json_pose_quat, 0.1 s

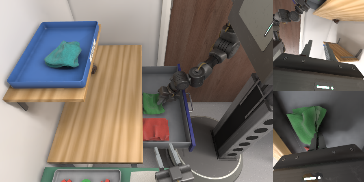R 374 -74 684, 43 4 -90, -89 -10 -44, 4. L 402 291 937, 26 -96 -9, 97 26 0, 42. Base. Camera 477 516 1557, 3 -61 -79, -100 -2 -2
{"right": {"position": [0.374, -0.074, 0.684], "rotation": [0.165, -0.725, 0.651, -0.151], "gripper": 0.004}, "left": {"position": [0.402, 0.291, 0.937], "rotation": [0.535, 0.449, 0.585, -0.411], "gripper": 0.042}, "base": [0.000, 0.000, 0.000]}

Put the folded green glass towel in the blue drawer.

{"right": {"rotation": [0.163, -0.726, 0.652, -0.149], "gripper": 0.014}}
